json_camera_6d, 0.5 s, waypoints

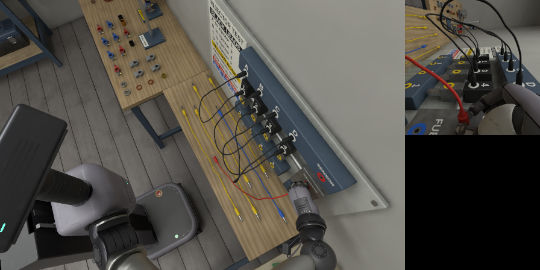R 280 153 664, 50 -16 85, -45 -88 11, 1, tips 14 30 104, 14 50 105, 6 37 53, -8 36 47. Base. Camera 1819, -8 -38 -92
{"arm": {"position": [0.280, 0.153, 0.664], "rotation": [-0.737, 0.439, 0.514, -0.454, -0.885, 0.105], "gripper": 0.001, "thumb": [0.014, 0.030, 0.104], "index": [0.014, 0.050, 0.105], "middle": [0.006, 0.037, 0.053], "ring": [-0.008, 0.036, 0.047]}, "base": [0.000, 0.000, 0.000]}

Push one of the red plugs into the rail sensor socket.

{"arm": {"position": [0.287, 0.150, 0.664], "rotation": [-0.699, 0.511, 0.501, -0.453, -0.858, 0.243], "gripper": 0.000, "thumb": [0.014, 0.057, 0.091], "index": [0.018, 0.023, 0.091], "middle": [0.005, 0.038, 0.053], "ring": [-0.008, 0.036, 0.047]}, "base": [0.000, 0.000, 0.000]}
